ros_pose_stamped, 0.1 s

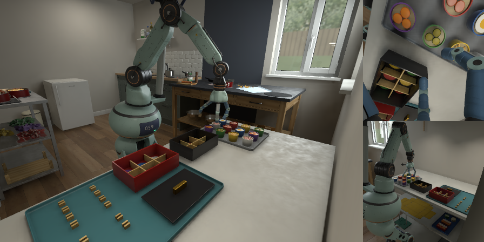R 414 175 902, 0 0 -100, 100 1 0, 113, tips 0 -111 126, 35 21 147, -35 20 146. Base. Camera 882 -614 1194, -64 69 -33, 73 68 0
pose: {position: {x: 0.4137, y: 0.1755, z: 0.9024}, orientation: {x: -0.702, y: -0.712, z: 0.003, w: 0.001}}
gripper: {position: 0.1128}
thumb: {thumb_x: 0.0000, thumb_y: -0.1114, thumb_z: 0.1265}
index: {index_x: 0.0355, index_y: 0.0206, index_z: 0.1466}
middle: {middle_x: -0.0354, middle_y: 0.0204, middle_z: 0.1464}
base: {forward: 0.0000, left: 0.0000, turn_left: 0.000}

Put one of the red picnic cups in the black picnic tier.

pose: {position: {x: 0.4137, y: 0.1752, z: 0.9024}, orientation: {x: -0.702, y: -0.712, z: 0.003, w: 0.001}}
gripper: {position: 0.1131}
thumb: {thumb_x: 0.0000, thumb_y: -0.1115, thumb_z: 0.1264}
index: {index_x: 0.0352, index_y: 0.0205, index_z: 0.1466}
middle: {middle_x: -0.0355, middle_y: 0.0205, middle_z: 0.1464}
base: {forward: 0.0000, left: 0.0278, turn_left: 0.000}
